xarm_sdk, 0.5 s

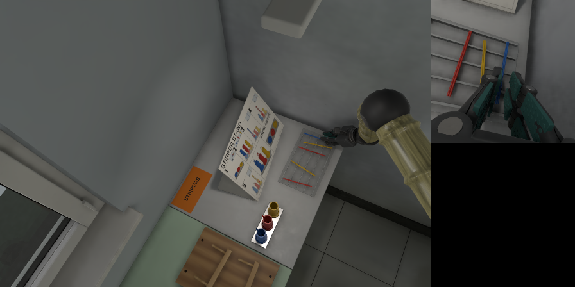R 604 -753 43, 64 -6 -77, -3 -100 5, 15. Base. Camera 528 32 1467, 33 -34 -88, -86 -49 -13
arm.set_servo_cartesian([603.9, -753.5, 42.5, 175.9, -39.6, 1.0])
arm.set_gripper_position(114)
base.move(0.0, 0.0, 0.0)

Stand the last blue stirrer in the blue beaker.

arm.set_servo_cartesian([604.0, -753.1, 38.6, 175.7, -40.0, 1.2])
base.move(0.2, 0.0, 0.0)
